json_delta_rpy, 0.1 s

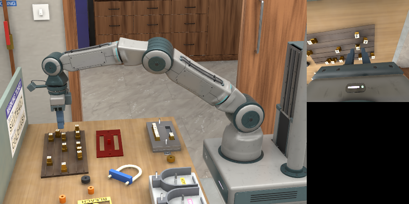R 706 -93 76, -1 0 -100, 0 -100 0, 21. Base. Camera 578 1313 737, -13 -91 -39, -99 14 0

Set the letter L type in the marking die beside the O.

{"arm": {"position": {"x": 0.5, "y": 0.3, "z": -0.9}}}
